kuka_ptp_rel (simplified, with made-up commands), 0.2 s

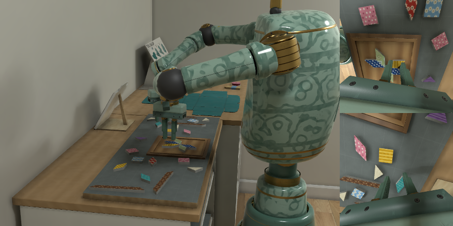R joints 95 43 -112 99 108 -79 -38, 473 -229 65, -1 1 -100, 89 45 0, 35. L joints 81 15 -95 99 104 -101 13, 407 14 71, 0 1 -100, 97 -23 0, 21. Torso joints 349. Base. Camera 179 1568 594, 14 -95 -27, -99 -15 1

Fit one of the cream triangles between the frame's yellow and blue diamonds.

R: PTP_REL {A1 -1.49, A2 1.20, A3 0.69, A4 -4.76, A5 0.47, A6 0.51, A7 -4.51}
L: PTP_REL {A1 -0.46, A2 -4.20, A3 -0.14, A4 -6.63, A5 -0.17, A6 1.28, A7 5.34}
